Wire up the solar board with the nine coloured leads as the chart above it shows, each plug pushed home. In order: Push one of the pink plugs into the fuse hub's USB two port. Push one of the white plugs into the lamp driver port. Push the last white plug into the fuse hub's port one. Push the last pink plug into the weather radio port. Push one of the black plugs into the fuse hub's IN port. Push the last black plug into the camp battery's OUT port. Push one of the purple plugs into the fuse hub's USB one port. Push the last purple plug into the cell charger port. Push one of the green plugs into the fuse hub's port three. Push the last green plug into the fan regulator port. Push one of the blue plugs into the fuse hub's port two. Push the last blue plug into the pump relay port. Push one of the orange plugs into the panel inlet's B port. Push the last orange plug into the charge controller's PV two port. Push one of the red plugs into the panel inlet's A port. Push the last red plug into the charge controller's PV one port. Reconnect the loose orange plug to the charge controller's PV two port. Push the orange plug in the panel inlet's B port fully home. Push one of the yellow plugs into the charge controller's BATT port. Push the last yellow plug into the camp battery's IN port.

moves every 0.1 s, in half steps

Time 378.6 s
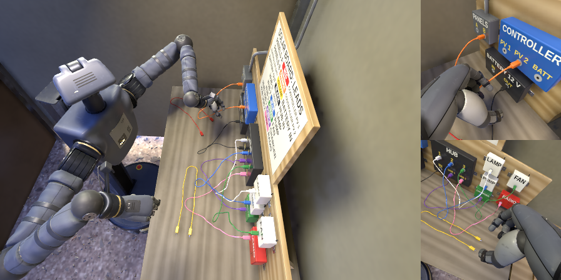C555 R456686313501597526600500498024t515520625i515574625m507543574r490540566l479539560e370682270 L528723447556580480468499405024t515481625i515426625m506457574r490460566l478461560e477666507

L499500503 B500500456
B500500472
B500500488
R503500505 L499500506
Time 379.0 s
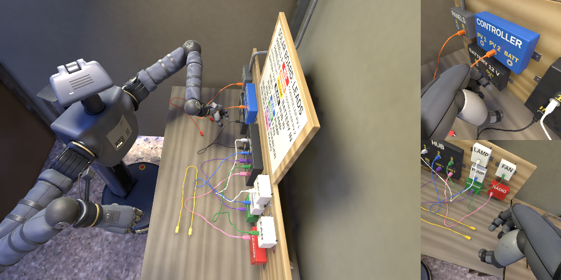C555 R446686306503597526599500488024t515520625i515574625m507543574r490540566l479539560e357682272 L530722434554580475459499409024t515481625i515426625m506457574r490460566l478461560e486666498

hold
hold
hold
L499498503
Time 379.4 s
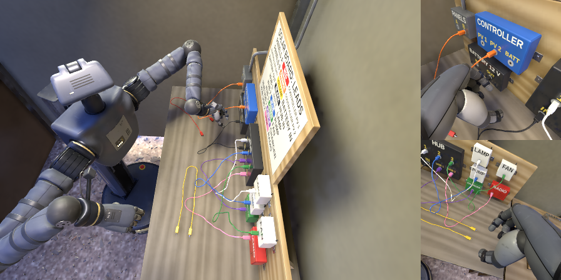C555 R447686307503597526599500488024t515520625i515574625m507543574r490540566l479539560e357682272 L530723434554580475459499409024t515481625i515426625m506457574r490460566l478461560e486666499

L503492527503502508500
L507482558507504515500
L508472590510506520500
L511466612512508526500
